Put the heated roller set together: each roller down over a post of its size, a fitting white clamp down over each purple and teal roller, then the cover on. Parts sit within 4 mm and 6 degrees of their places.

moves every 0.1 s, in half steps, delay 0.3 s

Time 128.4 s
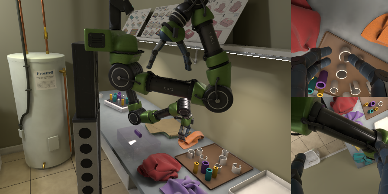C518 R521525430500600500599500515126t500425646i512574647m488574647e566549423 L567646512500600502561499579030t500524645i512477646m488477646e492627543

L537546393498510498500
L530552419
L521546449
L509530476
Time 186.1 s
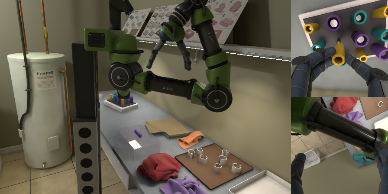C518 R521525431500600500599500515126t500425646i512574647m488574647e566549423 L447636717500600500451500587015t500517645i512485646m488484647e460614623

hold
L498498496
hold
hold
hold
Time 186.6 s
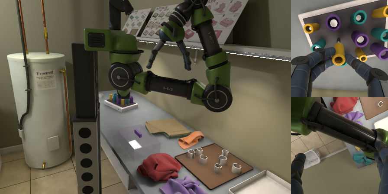C518 R521525431500600500599500515126t500425646i512574647m488574647e566549423 L448636718500600500451500587015t500517646i512485646m488484647e460614623

L498512496
L498528494
L498538494
L498538496
L498542498
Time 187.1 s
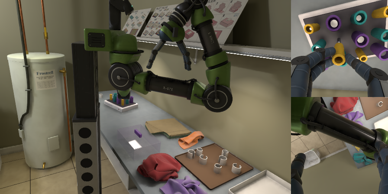C518 R521525431500600500599500515126t500425646i512574647m488574647e566549423 L447637717500600500451500587015t500517646i512485646m488484647e460615622

L498550498
L498554498
L498548498500498500500
L498536498
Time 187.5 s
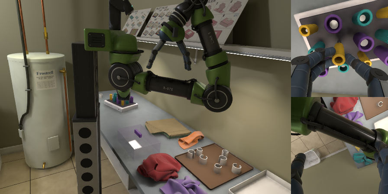C518 R521525431500600500599500515126t500425646i512574647m488574647e566549423 L447644717500600500451500587015t500517646i512485646m488484647e460616620

L498524498
hold
hold
hold
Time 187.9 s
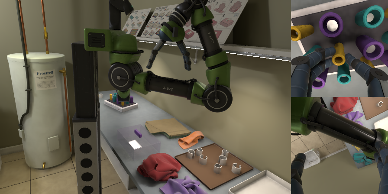C518 R521525431500600500599500515126t500425646i512574647m488574647e566549423 L447652717500600500451500587015t500517646i512485646m488484647e460618618

Lt500497499i500501500m500504499
L498496498t500499500i500501500m500501500
L498482498t500502500i500498500m500498500
L500462496500502500500t500501500i500499500m500499500
L511438482t500501500i500498500m500499500
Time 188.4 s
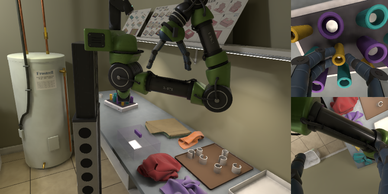C518 R521525431500600500599500515126t500425646i512574647m488574647e566549423 L447654717500600500450500587015t500517646i512485646m488484647e460618618

L527430459500506500500t500502500i500497500m500498500
L550446428500508500500t500511499i500488500m500489499
L567474406500512500500t500513498i500488500m500487499
L577496392498514500500t500510499
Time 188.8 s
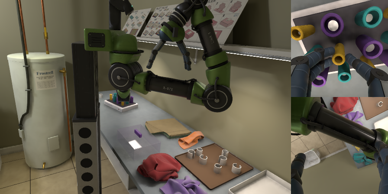C518 R521525431500600500599500515126t500425646i512574647m488574647e566549423 L448649716500600500451500587019t500519646i512483646m488483647e460618618

L579506388498514500500t500504500i500495500
L579508388498514500500
L579510388498514498500
L579510388498516498500t500499500
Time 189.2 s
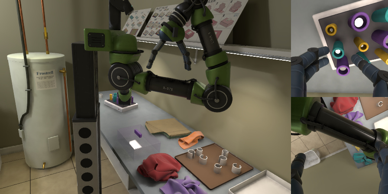C518 R521525431500600500599500515126t500425646i512574647m488574647e566549423 L458642703500600501456499590043t500532645i512472646m488471646e464624609

L579510388498516498500
L581510388498514500500
L581510390498514500500
L581510390498514500500
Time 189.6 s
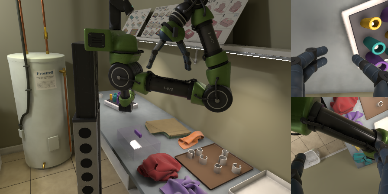C518 R521525431500600500599500515126t500425646i512574647m488574647e566549423 L472644684500600500464500593045t500532645i512470646m488469646e467630593

L579510390500514500500
L579510390500514498500
L579510390498514498500
L579508390498516498500
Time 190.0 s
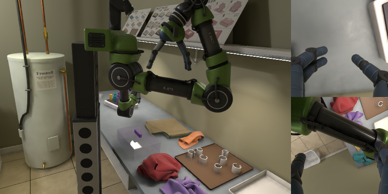C518 R521525431500600500599500515126t500425646i512574647m488574647e566549423 L486646665499600500472500596045t500532645i512470646m488469646e467634578

L579508390498516498500
L579510390498514498500
L579510392498514498500
L579510390498514500500
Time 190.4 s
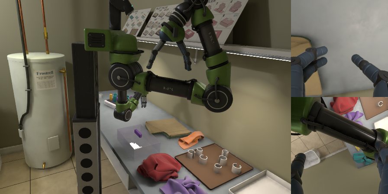C518 R521525431500600500599500515126t500425646i512574647m488574647e566549423 L500647646499600501481499598045t500532645i512470646m488469646e463635566

L579510392498514500500
L579510390498514500500
L581510392498514498500
L581510390498514498500
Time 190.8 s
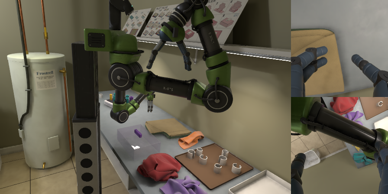C518 R521525431500600500599500515126t500425646i512574647m488574647e566549423 L514649627499600501489499599045t500532645i512470646m488469646e458635561

L581510390498516498500
L581510390498516500500
L581508392498514500500
L581508390498514498500
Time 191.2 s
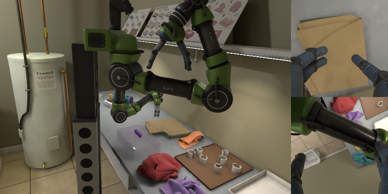C518 R521525431500600500599500515126t500425646i512574647m488574647e566549423 L529650608499600501498499600045t500532645i512470646m488469646e457635563

L581508390498514498500
L581510390498514498500
L581510390498514500500
L581510392498514500500
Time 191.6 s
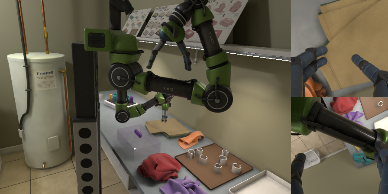C518 R521525431500600500599500515126t500425646i512574647m488574647e566549423 L543652589499600501506499600045t500532645i512470646m488469646e465635565

L581508390498516500500
L581508390498516498500
L581508390498516498500
L581510392498514498500
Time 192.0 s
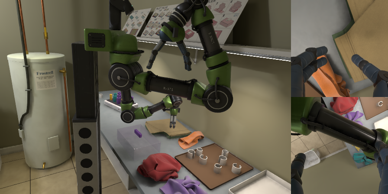C518 R521525431500600500599500515126t500425646i512574647m488574647e566549423 L557654570499600501515499599045t500532645i512470646m488469646e476634563

L579514392498514500500
L577518394498514500500
L577520394498514498500
L575524396498512498500
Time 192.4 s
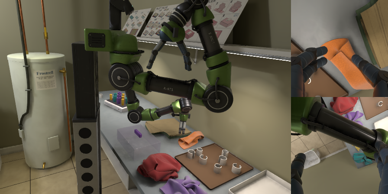C518 R521525430500600500599500515126t500425646i512574647m488574647e566549422 L571656551499600501524499597045t500532645i512470646m488469646e489630556

L571524402498510498500
L556522422498508498500
L540516445498506498500
L521510471
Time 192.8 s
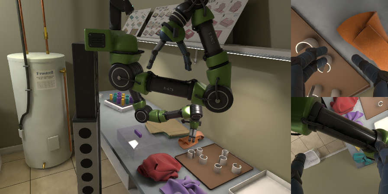C518 R521525430500600500599500515126t500425646i512574647m488574647e566549422 L585659532499600501532499595045t500532645i512470646m488469646e502624548

hold
hold
hold
hold
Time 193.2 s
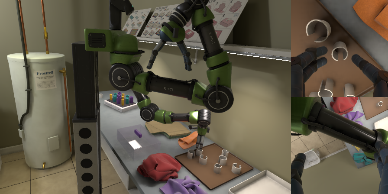C518 R521525430500600500599500515126t500425646i512574647m488574647e566549423 L593663521499600501535500594045t500532645i512470646m488469646e510618541

hold
hold
hold
L498498504
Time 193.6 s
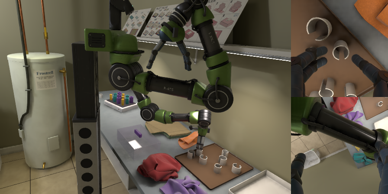C518 R521525431500600500599500515126t500425646i512574647m488574647e566549423 L594663520500600500536500593045t500532645i512470646m488469646e510618541

hold
hold
hold
L500512504500504500500
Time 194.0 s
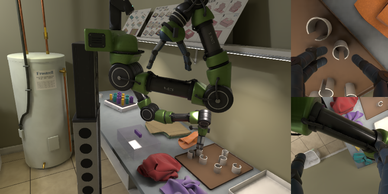C518 R521525430500600500599500515126t500425646i512574647m488574647e566549423 L594663520500600500535500593045t500532645i512470646m488469646e510618541

L502524506500506500500
L502534506500506500500
L500534504
L498526504
L498516502t500496500i500503500m500504500
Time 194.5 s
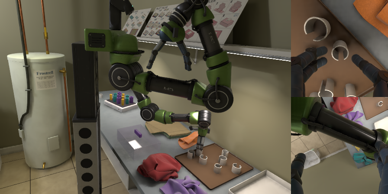C518 R521525430500600500599500515126t500425646i512574647m488574647e566549423 L594665521499600500537500593045t500532645i512470646m488469646e510618542

L498506502i500504500
Lt500495500i500504500m500504500
L498500502t500495500i500504500m500504500
L498500502t500496500i500504500m500504500
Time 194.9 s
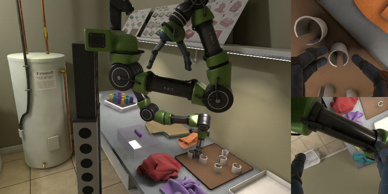C518 R521525430500600500599500515126t500425646i512574647m488574647e566549423 L594670521499600500538500592044t500531645i512470646m488470646e509619542

Lt500496500i500504500m500504500
Lt500499500i500501500m500501500
Lt500494498i500503499m500504499
L498496502t500490496i500506498m500507498
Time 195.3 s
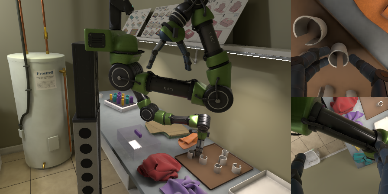C518 R521525430500600500599500515126t500425646i512574647m488574647e566549423 L594670521500600500538500592033t500525645i512475646m488475646e509619542

L498482502t500489496i500508498m500508498
L496458504i500509498m500509498
L492426516m500510498
L487400532
L478392557500496500500
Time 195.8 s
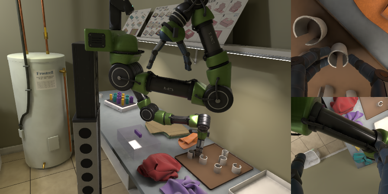C518 R521525430500600500599500515126t500425646i512574647m488574647e566549423 L594670521500600500538500592030t500523644i512476646m488475646e509619542

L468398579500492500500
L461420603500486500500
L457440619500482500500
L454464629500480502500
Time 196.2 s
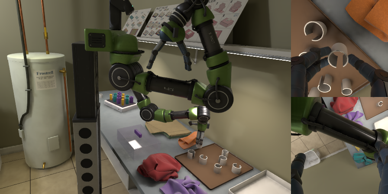C518 R521525430500600500599500515126t500425646i512574647m488574647e566549423 L593655526500600500538500592029t500523644i512476646m488476647e509620544

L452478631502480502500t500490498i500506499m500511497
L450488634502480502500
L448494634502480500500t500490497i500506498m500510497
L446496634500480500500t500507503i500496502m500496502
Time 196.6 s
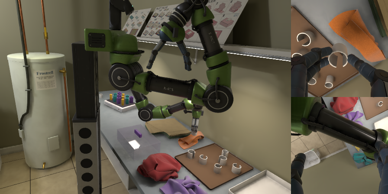C518 R521525430500600500599500515126t500425646i512574647m488574647e566549423 L586643544501600499529500596029t500523644i512479646m488475647e505623551

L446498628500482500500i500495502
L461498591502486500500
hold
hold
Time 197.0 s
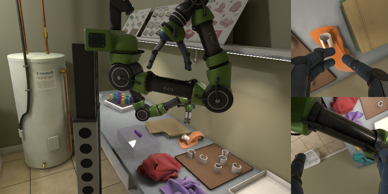C518 R521525430500600500599500515126t500425646i512574647m488574647e566549422 L578642567501600500518500598014t500515643i512483645m488484645e499627560

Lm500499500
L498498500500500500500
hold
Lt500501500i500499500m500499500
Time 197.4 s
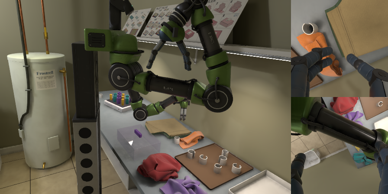C518 R521525431500600500599500515126t500425646i512574647m488574647e566549422 L573642579501600500512500599026t500522646i512479647m488479647e495629563

L494506496500502498500t500509500i500491500m500491500
L488514484500504496500i500491500
L479528467500506492500
L468542449500510488500
